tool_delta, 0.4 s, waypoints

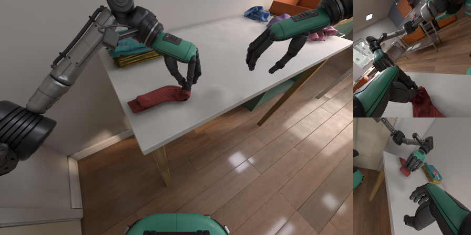R 249 205 333, -10 99 1, -98 -10 18, 43, tips 15 18 124, 21 76 126, 4 76 126, -13 77 122, -28 79 109. L 32 233 287, 26 96 -7, -93 27 24, 0, tips 14 -40 125, 22 -50 126, 2 -49 125, -12 -47 122, -28 -49 109. Base. Head 0 32. Camera 1087, 0 80 59, 100 0 0

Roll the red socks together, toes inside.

R500500500500500500501t500500500i500500500r500500500l500500500 L500518495523498494501t505464480i496522489m503510495l500500500 B500500500
